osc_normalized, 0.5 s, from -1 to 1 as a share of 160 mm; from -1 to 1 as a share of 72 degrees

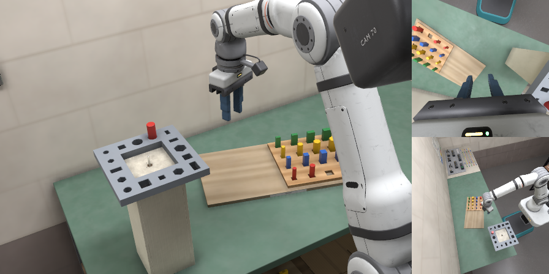R 618 -82 1114, 1 1 -100, -30 95 1, 35. Camera -229 483 1738, 72 -41 -56, -54 -84 -7

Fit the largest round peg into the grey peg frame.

[-0.146, -0.745, -0.430, -0.007, 0.003, -0.049, 0.36]
